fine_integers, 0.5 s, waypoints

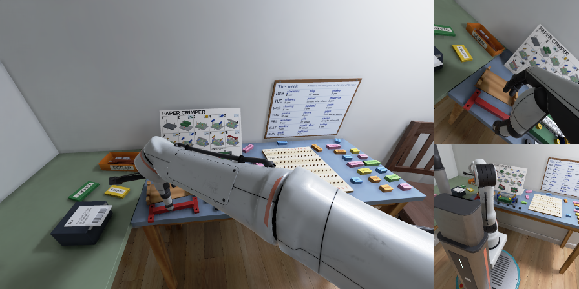R 457 274 95, 0 -1 -100, 99 12 0, 83, tips 21 14 177, 34 118 178, 9 118 178, -14 57 93, -30 56 85. Base. Camera 29 148 577, 84 -9 -54, -11 -99 0
45730,27369,9535,20883,23445,-128,8273,2127,1444,17672,3394,11845,17843,909,11848,17818,-1388,5664,9344,-3012,5586,8463,0,0,0

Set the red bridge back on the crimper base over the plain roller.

45766,27304,6899,20911,23542,-39,8283,2127,1455,17674,3392,11863,17844,906,11865,17822,-1401,5622,9329,-3054,5570,8424,3,14,1
